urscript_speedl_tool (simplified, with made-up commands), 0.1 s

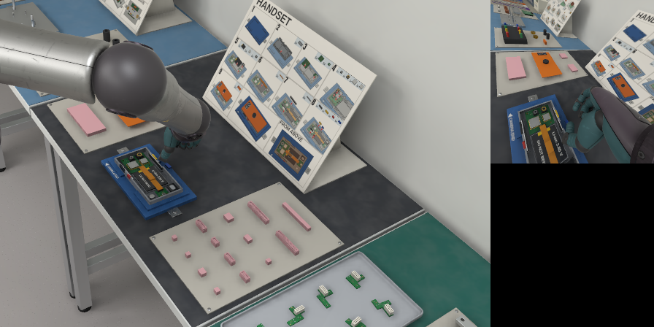R -104 922 1119, -33 94 7, 24 1 97, 13, tips 17 27 106, 17 67 108, 6 43 74, -10 40 66, -21 39 60. Base. Camera 979, 5 64 76, 100 -7 0

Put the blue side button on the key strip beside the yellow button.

speedl(in_tool([-0.003, -0.001, 0.007, 0.26, 0.21, -0.59]), a=5)
rq_move(221)
set_thumb([0.000, 0.000, 0.000])
set_index([0.000, 0.000, 0.000])
set_middle([0.000, 0.000, 0.000])
set_ring([0.000, 0.000, 0.000])
set_little([0.000, 0.000, 0.000])
set_base([0.000, 0.000, 0.00])
